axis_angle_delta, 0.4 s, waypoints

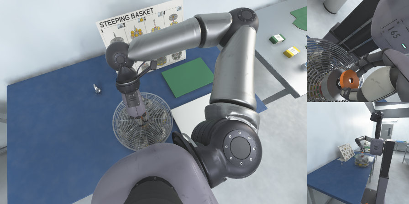R 246 -42 216, 0 0 -100, -99 16 0, 29, tips 13 17 104, 20 59 105, 5 58 105, -8 36 47. Base. Head -24 67. Camera 104 -25 646, 36 -16 -92, -41 -91 0

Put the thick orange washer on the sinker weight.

position: -0.1 0.0 -2.0; rotation: -0.30 0.16 0.94 0.1; gripper: 1.5; thumb: 0.1 1.3 -0.2; index: -0.1 -0.6 -0.1; middle: 0.0 -0.6 -0.2; ring: 0.0 0.0 0.0
base: 0.0 0.0 0.0
